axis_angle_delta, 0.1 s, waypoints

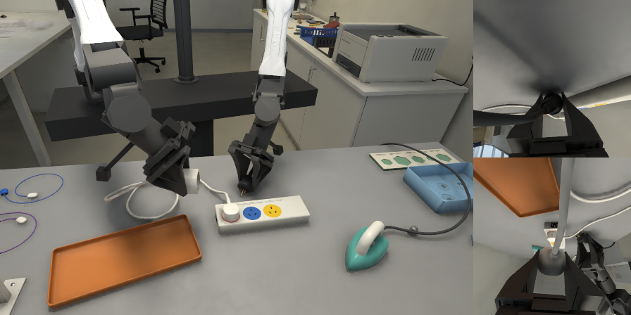R 535 -138 122, 25 67 -70, -93 36 2, 45. L 465 40 15, 43 -54 -73, 82 57 6, 35. Camera 988 -211 505, -76 31 -57, 35 93 4

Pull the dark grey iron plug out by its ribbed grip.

right position: 1.9 -2.5 -0.3; rotation: -0.07 -0.13 -0.99 7.6; gripper: 3.5
left position: 0.0 0.0 0.0; gripper: 2.5
